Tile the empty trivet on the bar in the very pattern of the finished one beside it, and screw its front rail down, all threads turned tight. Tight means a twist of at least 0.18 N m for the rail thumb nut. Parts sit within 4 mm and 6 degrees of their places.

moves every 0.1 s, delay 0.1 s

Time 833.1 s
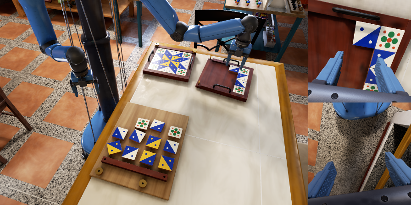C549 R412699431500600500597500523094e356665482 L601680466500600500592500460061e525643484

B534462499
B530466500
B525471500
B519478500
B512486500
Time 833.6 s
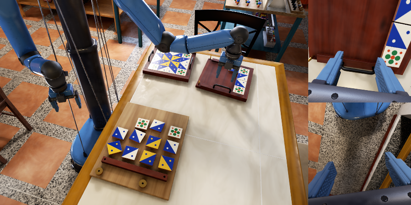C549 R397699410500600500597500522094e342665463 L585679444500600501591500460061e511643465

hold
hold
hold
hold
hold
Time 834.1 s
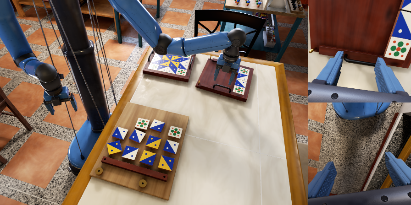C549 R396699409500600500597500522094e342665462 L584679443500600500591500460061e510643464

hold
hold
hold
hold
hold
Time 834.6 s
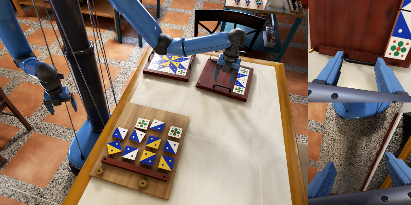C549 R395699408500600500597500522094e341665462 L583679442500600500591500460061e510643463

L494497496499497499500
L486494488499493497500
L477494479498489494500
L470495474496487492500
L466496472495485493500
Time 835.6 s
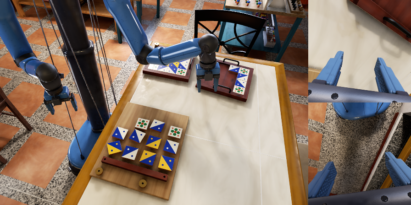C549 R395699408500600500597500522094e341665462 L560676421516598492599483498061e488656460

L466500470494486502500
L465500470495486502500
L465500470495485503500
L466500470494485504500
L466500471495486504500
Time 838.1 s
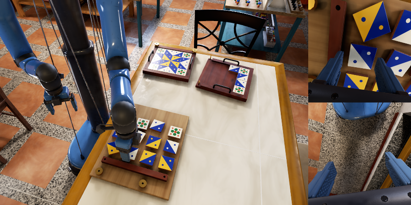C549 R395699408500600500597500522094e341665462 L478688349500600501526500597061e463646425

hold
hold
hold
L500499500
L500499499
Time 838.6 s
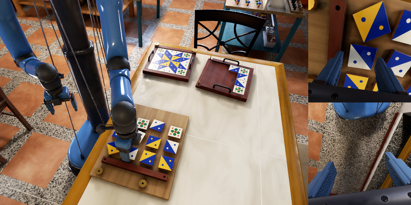C549 R395699408500600500597500522094e341665462 L478688349500600500526500597061e463646425

hold
L500500500
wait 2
L501501503500499500500
L501503505
L501508504
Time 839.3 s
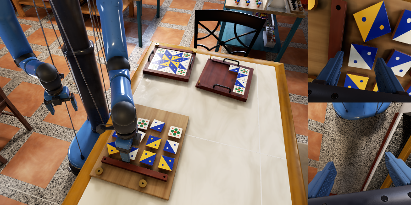C549 R395699408500600500597500522094e341665462 L478688349500600500525500597061e463647426

L500512501
L500511500
L500507500
hold
hold
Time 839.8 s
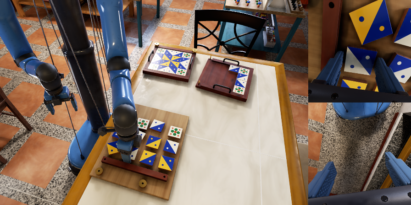C549 R395699408500600500597500522094e341665462 L478693350500600500525500597061e463647427

L500500500499500500484
hold
hold
hold
hold
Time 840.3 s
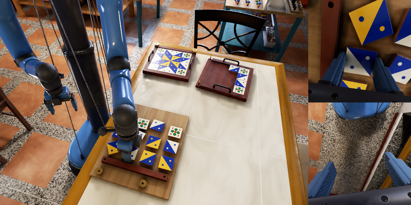C549 R395699408500600500597500522094e341665462 L478693350500600500525501597051e463648427

hold
L500498500500500500493
L500492500500500500504
L501485501
L506480506500502500500
L513477512500504499500
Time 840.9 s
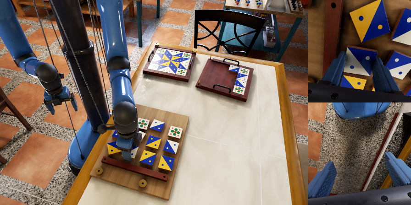C549 R395699408500600500597500522094e341665462 L479687351500600499526501597051e463647427

L523478520496506498500
L531482527491510497500
L536487531491513496500
L538490532493515494500
L538494532496516494500
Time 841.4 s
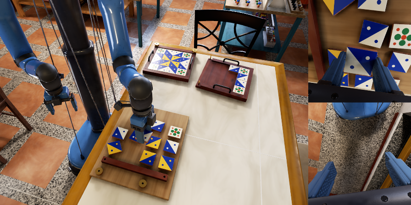C549 R395699408500600500597500522094e341665462 L496678365505599486545510589051e467655441

L537497531498516494500
L537498531500516494500
L538499531501516494500
L538500531502516494500
L538500532503516494500
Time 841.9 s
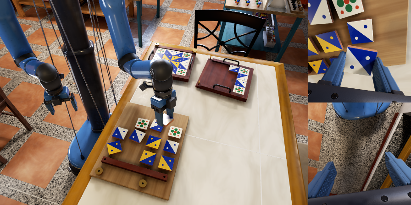C549 R395699408500600500597500522094e341665462 L517678383510598483571505570051e471658451

L538500532503516494500
L538500532504516495500
L537500532504516496500
L537499531505516496500
L538499531505516496500
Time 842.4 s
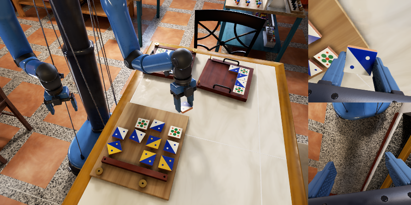C549 R395699408500600500597500522094e341665462 L535678399514598485588495548051e476659456

L538499532505516497500
L538500532506516498500
L538500532506516498500
L538499532506516499500
L537499532506516501500
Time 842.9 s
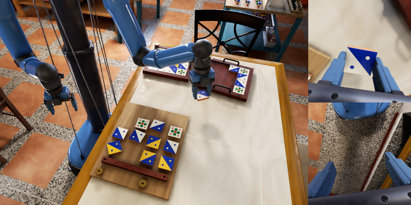C549 R395699408500600500597500522094e341665462 L558678418513599492598488515051e488655459

L537499531505516502500
L537499531505516503500
L538499532505516505500
L538499532505517506500
L538499532504517505500
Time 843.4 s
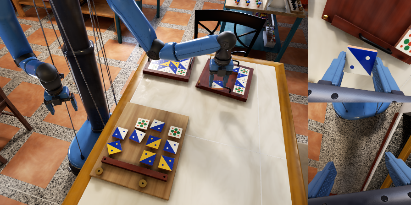C549 R395699408500600500597500522094e341665462 L579678436503600498599497483051e506645462

L535502530502516503500
L525513521501513501500
L513523511500511500500
L505523504500507499500
L501517500500504499500
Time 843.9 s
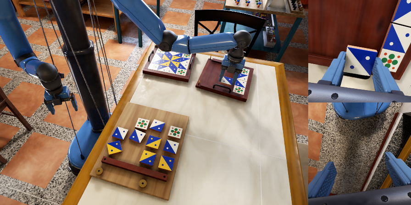C549 R395699408500600500597500522094e341665462 L590686446499600500592501462051e514639465

L499509499
hold
hold
hold
L500504500
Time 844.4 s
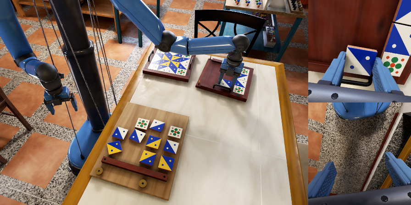C549 R395699408500600500597500522094e341665462 L590688446500600500592500460051e513640465

L499507499
L499507498
L499506498
L499505499
L499503500500500500510
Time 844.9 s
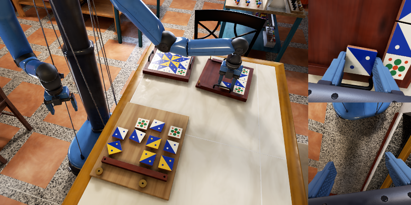C549 R395699408500600500597500522094e341665462 L590692445500600500592500460051e513640465

L500501500
L500500500
hold
L500499500500500499500
L500496500497500493500
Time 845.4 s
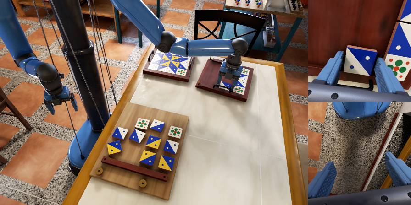C549 R395699408500600500597500522094e341665462 L590692445500600500592500460061e513640465

L501494500494500488500
L506495498496500491500
L510498495499500496500
L511499494
L509501496
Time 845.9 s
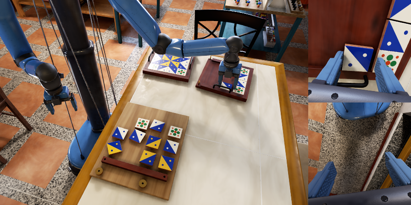C549 R395699408500600500597500522094e341665462 L593690443513599495591486460061e509643466

hold
hold
hold
L500499500
hold
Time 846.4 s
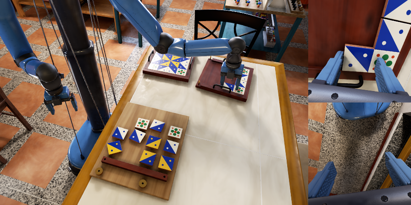C549 R395699408500600500597500522094e341665462 L595690443513599495591486460061e511642465

L500499500
L499495501500500502500
L497488501501500503500
L493479496
L488474489500500501500
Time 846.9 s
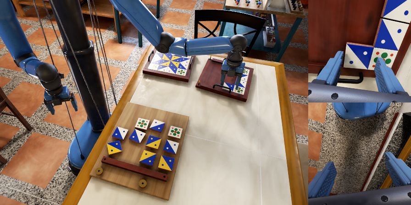C549 R395699408500600500597500522094e341665462 L593685442510599496591489460061e511642465

L478475480
L469480470
L464489465501499501500
L463496463
L462500463500499502500
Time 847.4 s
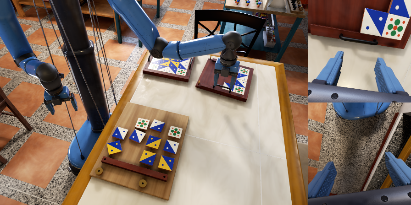C549 R395699408500600500597500522094e341665462 L577677426510599496592490461061e503646458

L462501464
L463500464499499500500
L463500464498498498500
L462500464497498498500
L462500464497499499500
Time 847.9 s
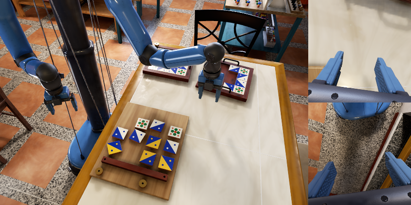C549 R395699408500600500597500522094e341665462 L557677406511599494593488464061e491651452

L463500463498499500500
L463500463498499500500
L463500464498499501500
L463500464
L463499463499499502500
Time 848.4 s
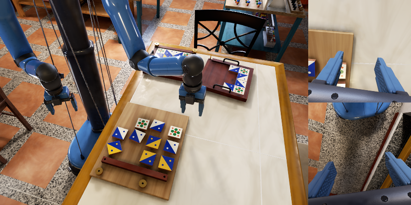C549 R395699408500600500597500522094e341665462 L537677386511599491593487466061e482653445

L462499464499499503500
L462500464500499503500
L463500464501499503500
L464502464503499504500
L463504464505499505500
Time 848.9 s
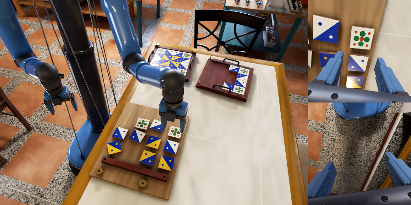C549 R395699408500600500597500522094e341665462 L516677366506600494595492468061e477649434

L463506464505499505500
L464509465504499504500
L468513468
L472515474
L482516483
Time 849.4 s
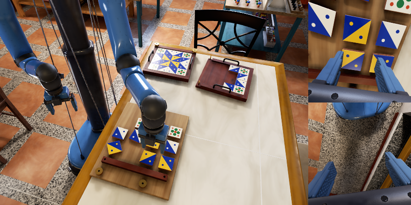C549 R395699408500600500597500522094e341665462 L498683347500600500595500469061e472641421

L491513491500499501500
L497508497
L500502500499500500500
hold
hold
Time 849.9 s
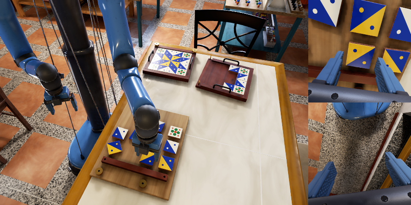C549 R395699408500600500597500522094e341665462 L496687345500600500595500470061e471640420

L500506500
L500513500
L500514501
L501510501
L501505500
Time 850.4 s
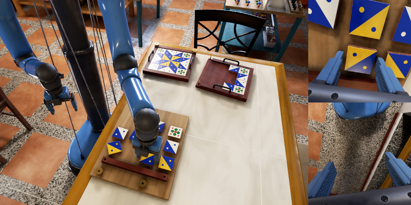C549 R395699408500600500597500522094e341665462 L496692345500600500595500470061e471641421

hold
hold
L499500500500500500484
hold
hold
hold
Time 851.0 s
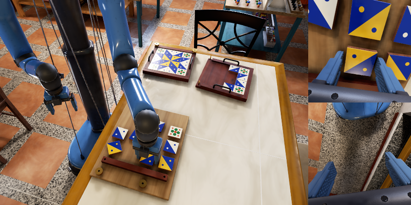C549 R395699408500600500597500522094e341665462 L496693345500600500595500470061e471641421

hold
hold
L500498500
L500492500500500500493
L502485502500500500504
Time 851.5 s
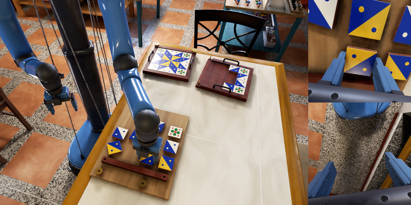C549 R395699408500600500597500522094e341665462 L496692345500600500595500470051e471640421

L508481510
L516479519500501500500
L525482529
L532487538
L535491541498501499500
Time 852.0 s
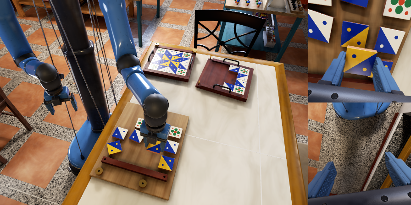C549 R395699408500600500597500522094e341665462 L506682357500600499595500469051e475645428

L536494541495501497500
L535497542495501496500
L535498542496501496500
L535499541498501496500
L535500541499501497500
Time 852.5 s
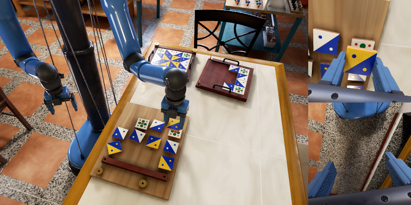C549 R395699408500600500597500522094e341665462 L525680380506599491594491467051e478654444

L536500541499501497500
L536500541500501497500
L536500541
L535500541502501498500
L535499541
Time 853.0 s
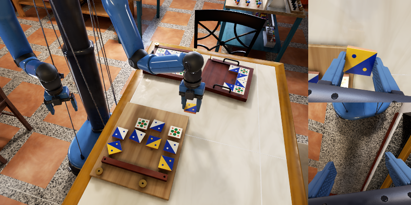C549 R395699408500600500597500522094e341665462 L545681403510599491593488465051e483656454

L535499541502501499500
L536499541503501500500
L536500541
L535500541503501501500
L536499542503501502500
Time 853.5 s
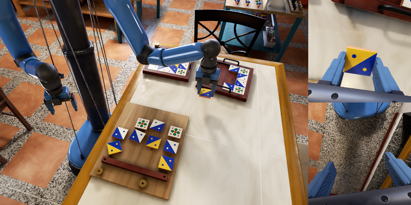C549 R395699408500600500597500522094e341665462 L564681426509599495592490463051e493653461

L535499542503501504500
L535500541503501505500
L535500541503501505500
L536501541502501504500
L536503541
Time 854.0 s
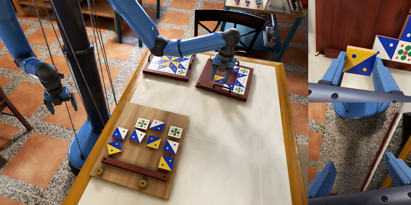C549 R395699408500600500597500522094e341665462 L584681449500600499592500461051e509644467

L535505540
L532508537500501499500
L528510533
L519512523
L511512512
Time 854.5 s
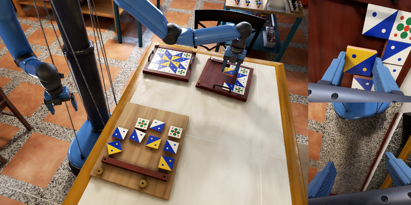C549 R395699408500600500597500522094e341665462 L599685467499600499592500460051e519635474

L505507504
hold
hold
hold
L499504500
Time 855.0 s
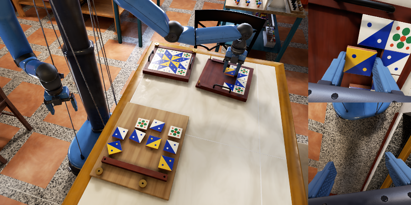C549 R395699408500600500597500522094e341665462 L601688469500600500592500460051e521633475

L499508500
L500508501
L501506502
L500504501
L500503500500500500510
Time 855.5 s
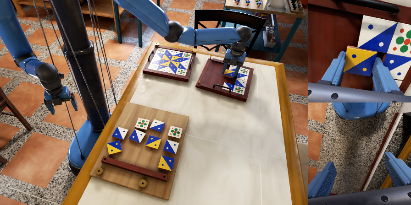C549 R395699408500600500597500522094e341665462 L601692470500600500592500460051e521633475

hold
hold
hold
L500499500500500499500
L500496500497500493500
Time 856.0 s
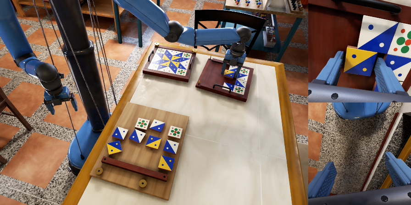C549 R395699408500600500597500522094e341665462 L601692470500600500592499460061e521634475

L501494499495500488500
L505495498496500491500
L510497496
L511499495500500499500
L509501496
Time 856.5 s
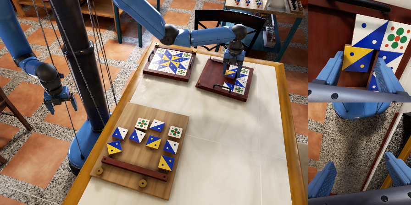C549 R395699408500600500597500522094e341665462 L604690468512599495591486460061e517637476

L505501498
hold
hold
hold
hold
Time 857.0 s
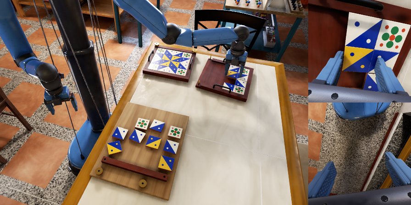C549 R395699408500600500597500522094e341665462 L605690467513599495591486460061e518636476

L499494500500500501500
L497488499501500503500
L490484492501502502500
L481483483501504501500
L471485473501506500500
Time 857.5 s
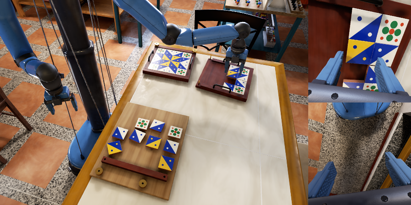C549 R396699408500600500597500522094e341665462 L601684464510599496590489457061e516638474

L465488466501509500500
L462492462501512501500
L462495461502515501500
L462498462502516501500
L461499462502517501500
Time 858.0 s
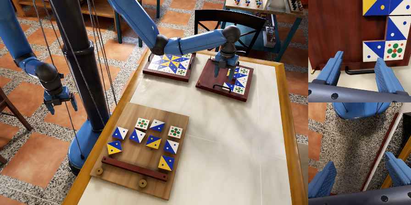C549 R395699408500600500597500522094e341665462 L581680444509600496577491437061e503648466

L461500462501517500500
L462500462500517498500
L462500462500517497500
L461500462500517497500
L461500462499517497500
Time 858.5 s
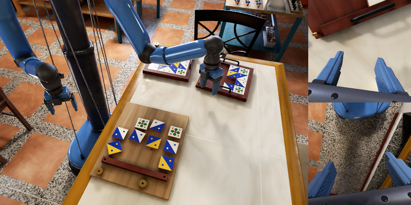C549 R395699408500600500597500522094e341665462 L560680423512599495553489416061e489655460

L462500463499516497500
L463500463499516498500
L462500462500517499500
L462500462500517500500
L462500462500517500500
